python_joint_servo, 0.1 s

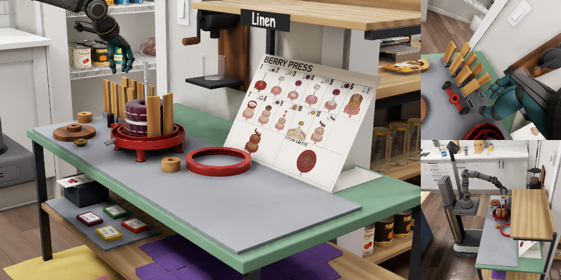R joints -36 4 -37 106 19 39 -27, 503 39 215, -4 -1 -100, 96 27 -4, 26, tips 13 20 104, 18 58 105, 3 59 105. Torso joints 494. Base. Camera -361 -1557 558, 57 76 -30, 80 -60 0
arm.servo_j([-0.624, 0.061, -0.648, 1.850, 0.323, 0.677, -0.477])
arm.gripper.move(0.026)
arm.move_thumb(0.013, 0.020, 0.104)
arm.move_index(0.018, 0.058, 0.105)
arm.move_middle(0.003, 0.059, 0.105)
torso.move(0.494)
base.move(0.000, 0.000, 0.000)

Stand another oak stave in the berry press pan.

arm.servo_j([-0.691, 0.292, -0.648, 1.721, 0.263, 0.586, -0.118])
arm.gripper.move(0.027)
arm.move_thumb(0.013, 0.019, 0.104)
arm.move_index(0.017, 0.058, 0.105)
